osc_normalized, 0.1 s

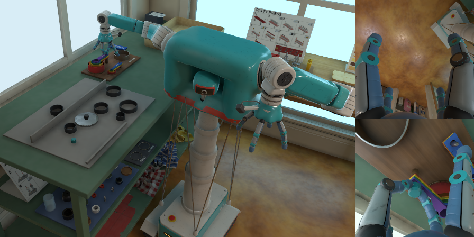R -129 -790 88, 0 -1 -100, 99 17 0, 14, tips 0 -13 121, 84 0 118, 0 14 122, -84 0 118. L 422 370 367, 1 0 -100, 1 -100 0, 126, tips 0 73 123, 73 0 123, 0 -73 123, -73 0 123. Base. Camera 1253 563 987, -70 -41 -58, -55 83 7

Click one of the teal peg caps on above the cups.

[0.004, -0.004, 0.003, 0.000, 0.000, 0.000, 1.00, 0.000, 0.000, 0.000, 0.000, 0.000, 0.000, 0.000, 0.000, 0.000, 0.000, 0.000, 0.000, 0.000, 0.000, 0.000, 0.000, 0.000, 0.000, -1.00, 0.000, 0.000, 0.000, 0.000, 0.000, 0.000, 0.000, 0.000, 0.000, 0.000, 0.000, 0.000, 0.000, 0.000, 0.000]
